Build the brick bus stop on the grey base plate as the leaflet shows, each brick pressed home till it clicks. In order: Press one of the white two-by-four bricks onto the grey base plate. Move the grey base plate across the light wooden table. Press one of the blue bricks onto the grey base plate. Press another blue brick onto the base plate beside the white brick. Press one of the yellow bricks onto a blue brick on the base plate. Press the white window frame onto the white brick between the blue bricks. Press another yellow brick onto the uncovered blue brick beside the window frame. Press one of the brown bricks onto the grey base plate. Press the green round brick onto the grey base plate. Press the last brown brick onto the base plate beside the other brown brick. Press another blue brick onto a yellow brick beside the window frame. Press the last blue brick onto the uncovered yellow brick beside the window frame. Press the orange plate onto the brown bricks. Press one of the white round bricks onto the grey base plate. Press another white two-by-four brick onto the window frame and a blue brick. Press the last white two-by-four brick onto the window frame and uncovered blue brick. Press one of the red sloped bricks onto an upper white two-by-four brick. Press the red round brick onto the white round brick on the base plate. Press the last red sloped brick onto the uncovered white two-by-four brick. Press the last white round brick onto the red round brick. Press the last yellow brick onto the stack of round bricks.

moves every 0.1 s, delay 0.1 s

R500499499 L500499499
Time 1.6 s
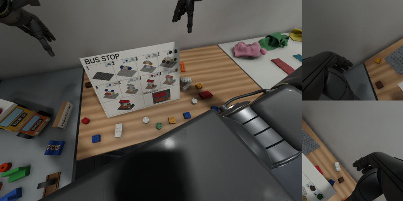C560 R529549360500600500455500589080t513490603i518589604m503590605r489590602l476588586e597507291 L414552330500600500545500411081t513510603i518411604m503410605r489410602l476412586e393508239

hold
Ri501500500r500491501l500498501
Rm501500500r500464495l502480506
Ri502500500m502500500r502447473l505455497 L500500498
Rr502457456l506449473
Rl503469461
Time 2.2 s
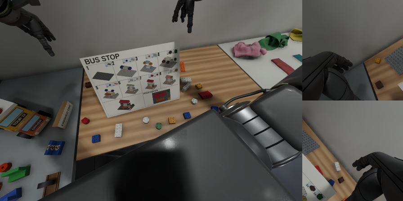C560 R529549360500600500455500589080t513490603i519589604m504590605r489552595l478565591e597507291 L414552330500600500545500411081t513510603i518411604m503410605r489410602l476412586e393508239

Rr501497482l502490471
Rl500500487
Rr500501496l501500495
R500496498 L500496499
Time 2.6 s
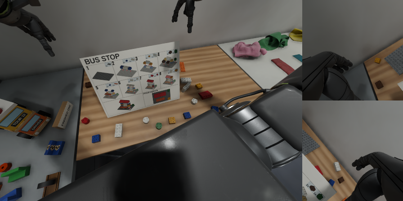C560 R529549360500600500455500589080t513489603i520589604m505590605r492533559l482532554e597507291 L414552330500600500545500411081t513510603i518411604m503410605r489410602l476412586e393508239

R500489498r500500498e499490501 L500489499e500491501
R500480498r500500499e499481501 L500480499e500482501
R500473498e499473501 L500473498e500474501
R500473498e499471501 L500473498e500472501
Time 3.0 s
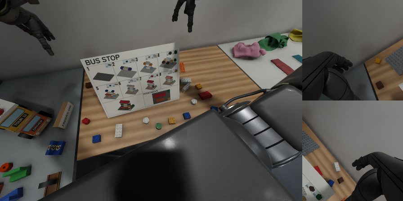C560 R529549360500600500455500589080t513489603i520589604m505590605r492534556l482533550e597506291 L414551330500600500545500411081t513510603i518411604m503410605r489410602l476412586e393507239

R500478499e499476501 L499478498e500477501
R500486499 L499487499
hold
hold
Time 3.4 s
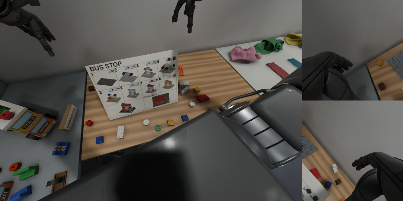C560 R529549360500600500455500589080t513489603i520589604m505590605r492534556l482533550e597506291 L414552330500600500545500411081t513510603i518411604m503410605r489410602l476412586e393508239

hold
hold
B500500501
B500497507
B500494517
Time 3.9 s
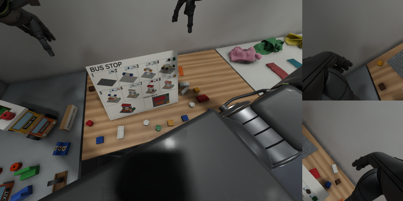C560 R529549360500600500455500589080t513489603i520589604m505590605r492534556l482533550e597507291 L414552330500600500545500411081t513510603i518411604m503410605r489410602l476412586e393508239

R500500499 B500490528
L501499499 B500486537
B500482547
B500479555
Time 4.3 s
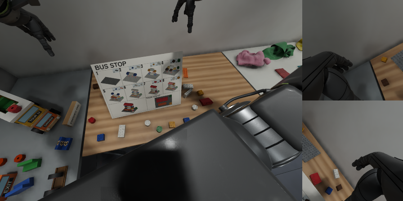C560 R529549360500600500455500589080t513489603i520589604m505590605r492534556l482533550e597507293 L414552330500600500545500411081t513510603i518411604m503410605r489410602l476412586e393508238

B500477563
B500475569
B500473574
B501471577
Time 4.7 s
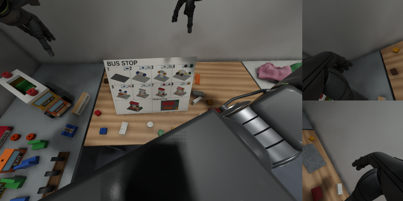C560 R528549360500600500455500589080t513489603i520589604m505590605r492534556l482533550e596507294 L414552330500600500545500411081t513510603i518411604m503410605r489410602l476412586e393508237

B501470580
B501470581
R500499499 B501471580
B501471578
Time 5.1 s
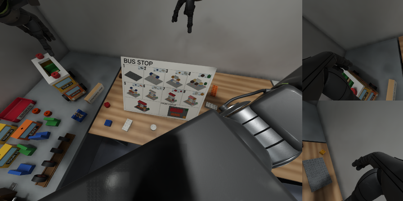C560 R528549360500600500455500589080t513489603i520589604m505590605r492534556l482533550e597506291 L414552330500600500545500411081t513510603i518411604m503410605r489410602l476412586e392508239

B501473574
B500475569
B500477563
B500479556
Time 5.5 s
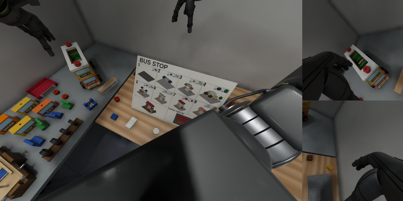C560 R528549360500600500455500589080t513489603i520589604m505590605r492534556l482533550e597506291 L414552330500600500545500411081t513510603i518411604m503410605r489410602l476412586e392508239

B500482547
B500486537
B500490528
B500494518
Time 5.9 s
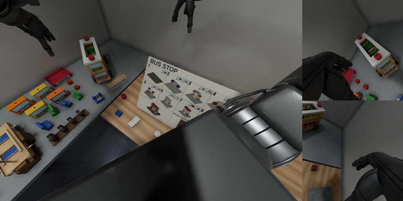C560 R528549360500600500455500589080t513489603i520589604m505590605r492534556l482533550e597506291 L414552330500600500545500411081t513510603i518411604m503410605r489410602l476412586e392508239

hold
hold
hold
hold
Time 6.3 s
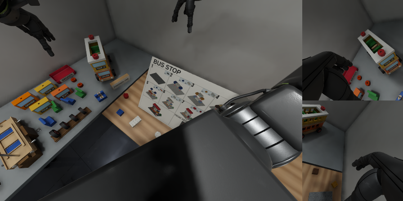C560 R528549360500600500455500589080t513489603i520589604m505590605r492534556l482533550e597506291 L414552330500600500545500411081t513510603i518411604m503410605r489410602l476412586e392508239

hold
R509507497t500505501i500495501m500495500 L496505490500503500500
R519515494 L491511479500505500500
R533527491t500505501m500495500 L485518465500509500500
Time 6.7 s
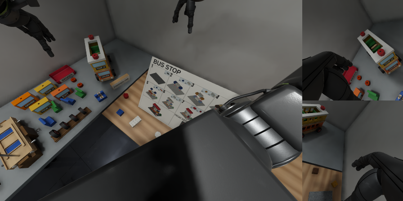C560 R530550360500600500455500589080t513492604i520586605m505587605r492534556l482533550e598507290 L413552329500600500544500410081t513510603i518411604m503410605r489410602l476412586e392508238

R543535489t500506501i500497500m500499500r500500499e534543485 L481524454500512500500
R549543487t500501500i500499500m500499500e534543477 L477529446500515500500
R552547486e528529467 L475532441500516500500
R554549486i500501500e520512460 L473533439500517500500
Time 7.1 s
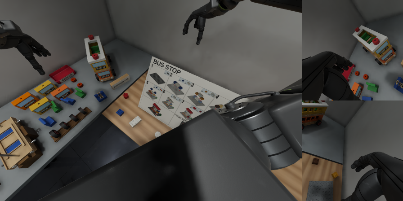C560 R543561357499600500455500589074t513497605i520583605m505584605r492534555l482533550e608519286 L407560315500600500532500405081t513510603i518411604m503410605r489410602l476412586e383515226

R556550485 L473534438500517499500
R558550485 L473535438499517499500
R559550485 L473535438499517500500
R559549486 L474535438499517500500
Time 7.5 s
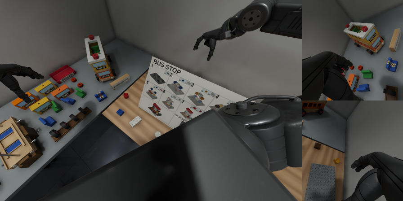C560 R560577353499600500455500589075t513496604i520583605m505584605r492534555l482533550e614522274 L399571296500600501514501401081t513510603i518411604m503410605r489410602l476412586e376529205

R559549486 L474535438499517500500
R559549486 L474535439500517500500
R559550486 L473534439500517500500
R559550486 L474533442500517500500
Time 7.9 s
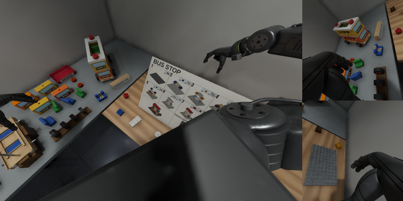C560 R576591350499600500455500589075t513496604i520583605m505584605r492534555l482533550e616523265 L392581280500600500497501400081t513510603i518411604m503410605r489410602l476412586e378548183

R559550486 L476530445499515500500
R559550487 L480525454499512500500
R558550487 L485519464499508500500
R554549488 L490512477499505500500
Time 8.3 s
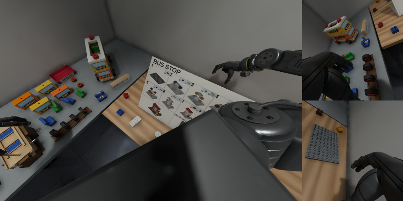C560 R597609346499600500455499589075t513496604i520583605m505584605r492534555l482533550e618531261 L383591261500600501480501402081t513510603i518411604m503410605r489410602l476412586e386562168

R548548489
R535543491 L497503495
R523536494
R512523496
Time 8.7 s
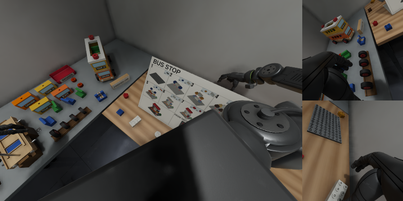C560 R611623343499600500455500589075t513496604i520583605m505584605r492534555l482533550e620542259 L381594257500600500477501403081t513510603i518411604m503410605r489410602l476412586e390565164

R505512498
hold
hold
hold
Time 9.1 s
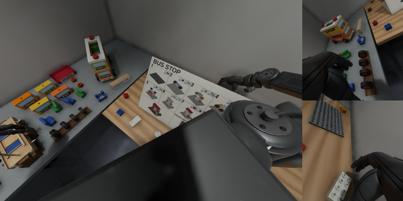C560 R614628342500600500455500589075t513496604i520583605m505584605r492534555l482533550e621546260 L381594257500600500477500403081t513510603i518411604m503410605r489410602l476412586e390565164

R499509501
R499518503
R499524503
R500525502
R500518501500499499500
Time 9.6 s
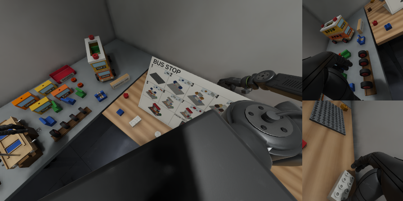C560 R613631343500600500455500589075t513496604i520583605m505584605r492534555l482533550e621548262 L381594257500600500477500403081t513510603i518411604m503410605r489410602l476412586e390565165

hold
hold
hold
hold
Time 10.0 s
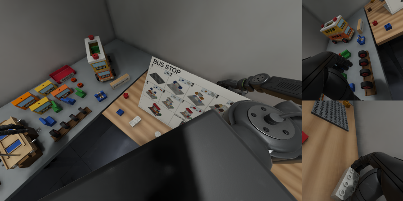C560 R613637343500600500454500589075t513496604i520583605m505584605r492534555l482533550e621550264 L381594257500600500477500403081t513510603i518411604m503410605r489410602l476412586e390565164

R500500499t500503500i500497500m500497500
Rt500509500i500492500m500492500
Rt500511500i500489500m500488500
Rt500508501i500497501m500496500l500500499
Rt501520499i499491500m500492499r500500498l500500498
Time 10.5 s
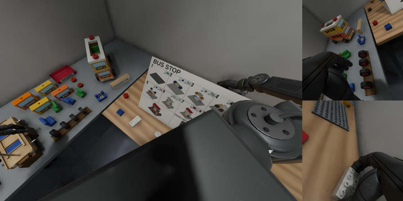C560 R613637343500600500454500589060t513503604i520576605m505576605r492534555l482533550e621550264 L381594257500600500477500403081t513510603i518411604m503410605r489410602l476412586e390565164

Rt502534495i499485500m500486498
R499498500t502535494i499482499m500483498r500500497l501500498
R494491503t502535493i499480499m500482497l501500498
R487483506501498500500r500500498
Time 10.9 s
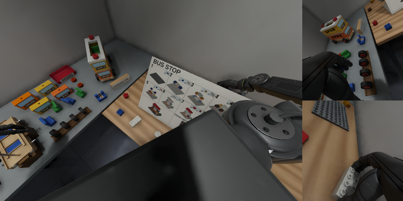C560 R613637343501600500454500589058t513505605i520576606m505576605r492534553l483533548e621550264 L381594257500600500477500403081t513510603i518411604m503410605r489410602l476412586e390565164

R473481515501494500500r500500498l500500498
R458484523500490500500r500500498l500500498
R445489530500486500500
R438493534500484501500r500500498l500501498
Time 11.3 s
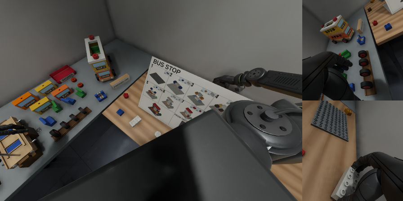C560 R604631348501600500449500586057t513506605i520576606m506576605r492533550l482533545e620547266 L381594257500600500477500403081t513510603i518411604m503410605r489410602l476412586e390565165

R435496535500483501500
R433496536500482501500
R433497536500482500500
R433496536501482500500t502534493i499481498r500501499l500501499
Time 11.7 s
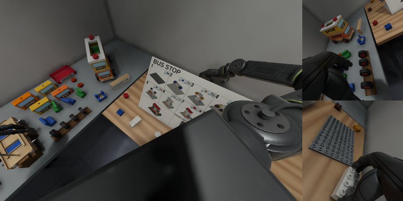C560 R584630359500600500433500575057t513506605i520576606m506576605r492533549l482534544e617549280 L381594257500600500477500403081t513510603i518411604m503410605r489410602l476412586e390565164

R433496536501483500500
R433496536501483500500
R436497534500483500500
R441500531500484501500t502532494i498483499m499484498r499501499
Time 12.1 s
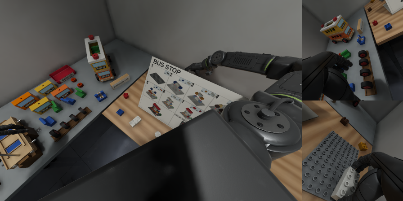C560 R563629371501600500420500560057t513505605i520575605m506576605r492534548l482535543e611553295 L381594257500600500477500403081t513510603i518411604m503410605r489410602l476412586e390565164

R454505524501488501500t502530495i499484500m499485498
R467510517501492500500
R481509509t502529495i499485499m500486498r500501500
R491505504501498500500
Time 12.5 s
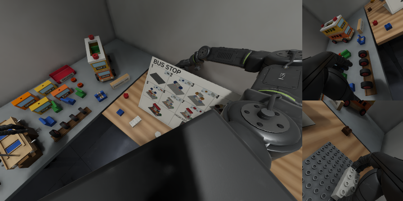C560 R550631378500600500413500550058t513505605i520575606m505576605r491535547l482535543e602557308 L381594257500600500477500403081t513510603i518411604m503410605r489410602l476412586e390565164

Rt502530495i499484499m499485498
hold
Rt502528495i499485499m500486498
Rt502528496i499486500
Rt502527496m500487498
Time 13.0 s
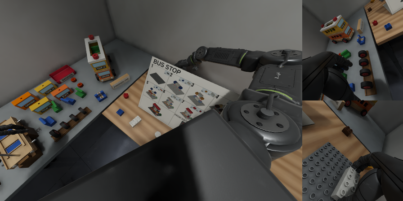C560 R547632379500600501413500549058t513505605i520575605m505575605r492536547l482535543e600558310 L381594257500600500477500403081t513510603i518411604m503410605r489410602l476412586e390565164

Rt502526497
Rt502525497m499488499
R501499498i499487500
Rt501526497i499486500
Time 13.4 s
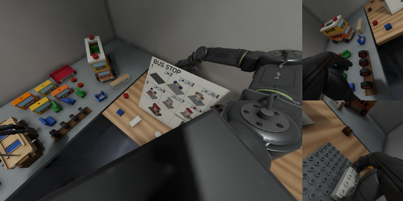C560 R548632379500600501413500549058t514505605i520575605m505576605r492536547l482535543e600558310 L381594257500600500477500403081t513510603i518411604m503410605r489410602l476412586e390565164

Rm500487498
hold
Rt501528496i499485499m500486498
Rt501530495
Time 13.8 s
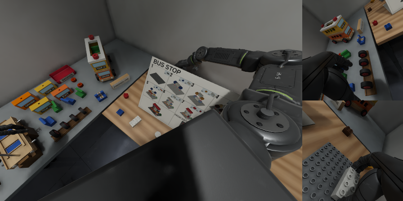C560 R548632379500600501413500549058t513505605i520575606m505575605r492536547l482535543e600558309 L381594257500600500477500403081t513510603i518411604m503410605r489410602l476412586e390565164

hold
R501500499500499500500
R501503499t501528496
R501505500
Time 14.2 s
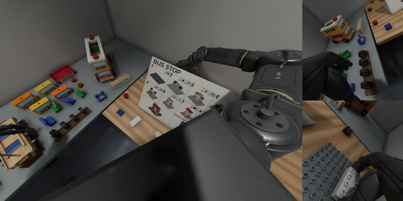C560 R548632379500600501413500548058t513505605i519575605m505575605r492536547l482535543e600558309 L381594257500600500477500403081t513510603i518411604m503410605r489410602l476412586e390565164

R501505500500499500500t501527497i500486500m500488499
R501504500
R501503499t501526497i500487500
R500503499t501527496m500487498
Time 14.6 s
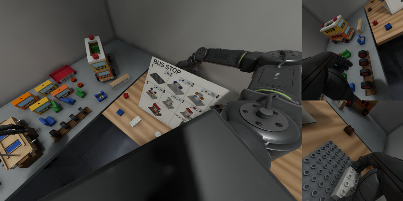C560 R548634379500600500412500547058t513505605i520575605m505576605r492536547l482535543e599559310 L381594257500600500477500403081t513510603i518411604m503410605r489410602l476412586e390565164

R500504499t501529495i499485499m500486498
R500505499t501530495i499484499
R500506499
R501508499t501529495i499485499
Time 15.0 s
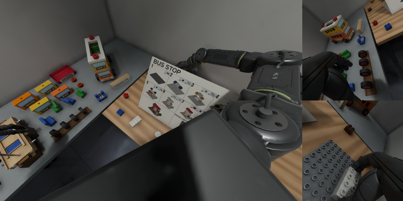C560 R548635380500600501412500547058t513505605i520575605m506575605r492536547l482535543e599559310 L381594257500600500477500403081t513510603i518411604m503410605r489410602l476412586e390565164

R501510499t501528496i499486499m499487498
R501510499t501527497i499487500m499488499
Rt501525497i499488500m499489499
Rt502523498i499489500m500490499
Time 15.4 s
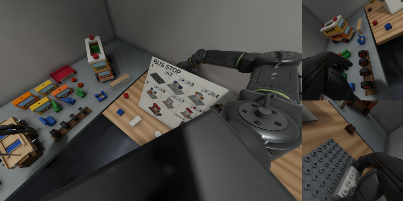C560 R548636380500600501412500547058t512504604i520575605m505575605r492536547l482535543e599560311 L381594257501600500477500403081t513510603i518411604m503410605r489410602l476412586e390565165

Rt502522498
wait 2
R501502499t501511500i500495500m500495500
R501500499t500501500i500500501m500500501
R501499499t500499500i500501500m500501500
R501498499t500499500i500501500m500502500
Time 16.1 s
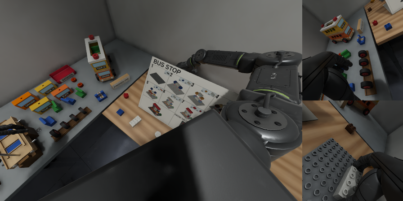C560 R548636379500600501412500547060t513503604i520576605m505575605r492536547l482535543e599560311 L381594257500600500477500403081t513510603i518411604m503410605r489410602l476412586e390565164

R501492499t500498500i500502500m500503500
R501485499t500498500i500503500m500503500
R501480499t500494500i500505500m500505500r500500501l500500502
R500480499t500496500i500503500m500503500r500498505l500499503
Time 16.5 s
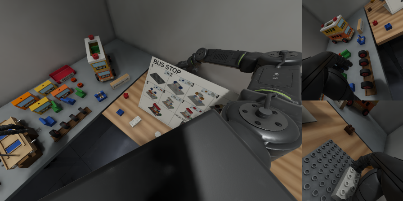C560 R548634379500600501412500547065t513501604i520579605m505579605r492536547l482535543e599559310 L381594257500600500477500403081t513510603i518411604m503410605r489410602l476412586e390565164

R500485500i500501500m500501500l501498503
Rr500499503l500499504
Rr500500502
Rt500501500r500500502l500500503
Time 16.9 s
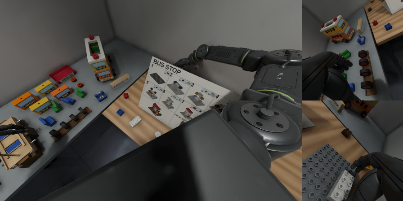C560 R548629379500600501412500547072t512497604i520581605m505581605r492534552l482533547e600558309 L381594257500600500477500403081t513510603i518411604m503410605r489410602l476412586e390565164

hold
Rr500500502
Rt500503500i500497500m500497500r500500502
Rt500506500i500495500m500495500
Ri500495500m500495500
Rt500505500i500495500m500495500
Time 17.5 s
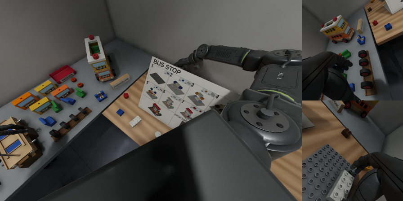C560 R548629379500600500412500547065t513501604i520578605m505579605r492534555l482533550e601558309 L381594257500600500477500403081t513510603i518411604m503410605r489410602l476412586e390565164

Rt500505500i500495500m500495500
Rt500505500i500495500m500495500
Rt500505500i500495500m500495500
Rt500505500i500495500m500495500
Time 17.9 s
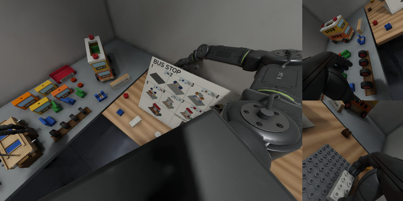C560 R548629379500600500412500547053t513507604i520572605m505572605r492534555l482533550e601558309 L381594257500600500477500403081t513510603i518411604m503410605r489410602l476412586e390565164

Rt500505500i500495500m500495500
Rt500504500i500495500m500495500
Rt500504500i500495500m500495500
Rt500504500i500495500m500495500
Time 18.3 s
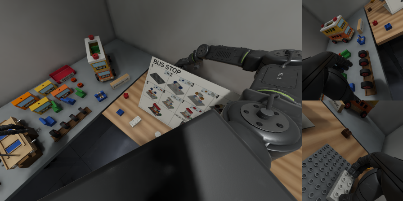C560 R548629379500600500412500547041t513512604i520566605m505566605r492534555l482533550e601558309 L381594257500600500477500403081t513510603i518411604m503410605r489410602l476412586e390565164

Rt500504500i500495500m500495500
Rt500504500i500495500m500495500
Rt500504500i500495500m500495500
Rt500504500i500495500m500495500
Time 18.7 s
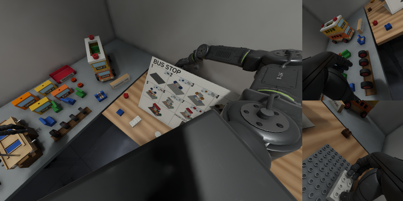C560 R548629379500600500412500547032t513516604i520561605m505561605r492534555l482533550e601558309 L381594257500600500477500403081t513510603i518411604m503410605r489410602l476412586e390565164

Rt500504500i500495500m500495500
Rt500504500i500495500m500495500
Rt500504500i500495500m500495500
Rt500504500i500495500m500495500
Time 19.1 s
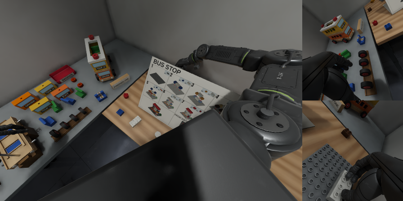C560 R548629379500600500412500547021t513521604i520554605m505554605r492534555l482533550e601558309 L381594257500600500477500403081t513510603i518411604m503410605r489410602l476412586e390565164

Rt500504500i500495500m500495500
Rt500505500
Rt500505500
Rt500505500
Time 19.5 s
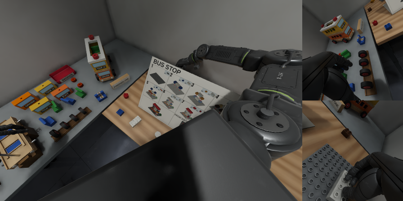C560 R548629379500600500412500547009t513526605i520548606m505548605r492534555l482533550e601558309 L381594257500600500477500403081t513510603i518411604m503410605r489410602l476412586e390565164

Rt500503499i499498499m500498499
Rt500507497i499496498m500496498r500500498l500500499
Rt500501500i500501500m501500500r500501500l501500500
Ri500502501m500502501r500500501
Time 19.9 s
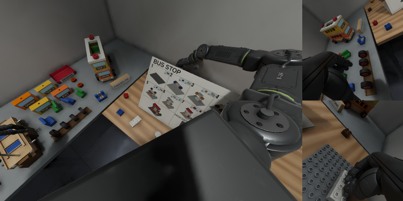C560 R548629379500600500412500547001t513532603i519545604m505545604r492534555l482533550e601558309 L381594257500600500477500403081t513510603i518411604m503410605r489410602l476412586e390565164

Rr500500501l500500501
R500501499
R499503499
R499507499
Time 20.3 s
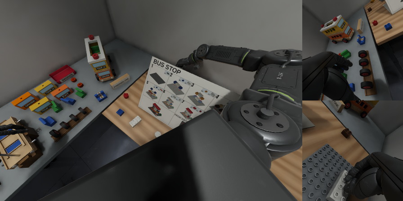C560 R548629379500600501412500547003t513531604i519547605m505547605r492534556l482533550e600558309 L381594257500600500477500403081t513510603i518411604m503410605r489410602l476412586e390565164

R500511499
R500512499
R501513498i501501500
hold
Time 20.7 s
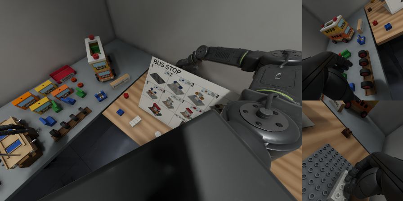C560 R548631380500600501412499547002t513531604i519546605m505547605r492534556l482533550e600559310 L381594257501600500477500403081t513510603i518411604m503410605r489410602l476412586e390565165

R502512499
R502505499i501502501m501501501
R502496499
R502487499
